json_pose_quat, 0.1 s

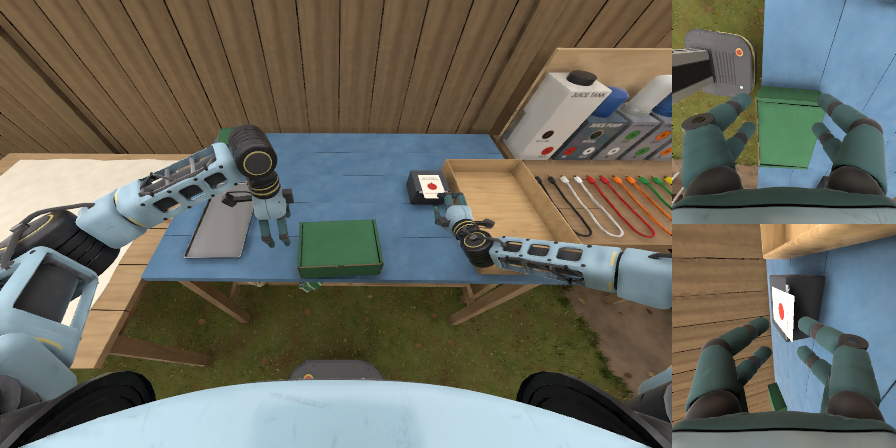R 591 -342 909, 94 -2 -34, -34 0 -94, 29, tips 19 -23 131, 19 23 131, -19 23 131, -19 -23 131. L 440 139 991, -1 0 -100, 99 12 -1, 68, tips 19 42 131, 19 -42 131, -19 -42 131, -19 42 131. Base. Head 0 54. Camera 127 -1 1446, 58 0 -81, 0 -100 0
{"right": {"position": [0.591, -0.342, 0.909], "rotation": [0.399, -0.574, 0.585, -0.411], "gripper": 0.029, "thumb": [0.019, -0.023, 0.131], "index": [0.019, 0.023, 0.131], "middle": [-0.019, 0.023, 0.131], "ring": [-0.019, -0.023, 0.131]}, "left": {"position": [0.440, 0.139, 0.991], "rotation": [0.003, -0.662, -0.749, 0.001], "gripper": 0.068, "thumb": [0.019, 0.042, 0.131], "index": [0.019, -0.042, 0.131], "middle": [-0.019, -0.042, 0.131], "ring": [-0.019, 0.042, 0.131]}, "base": [0.000, 0.000, 0.000], "head": [0.001, 0.948]}

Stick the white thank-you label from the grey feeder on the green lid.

{"right": {"position": [0.592, -0.342, 0.907], "gripper": 0.024, "thumb": [0.019, -0.018, 0.131], "index": [0.019, 0.018, 0.131], "middle": [-0.019, 0.018, 0.131], "ring": [-0.019, -0.018, 0.131]}, "head": [0.002, 0.947]}
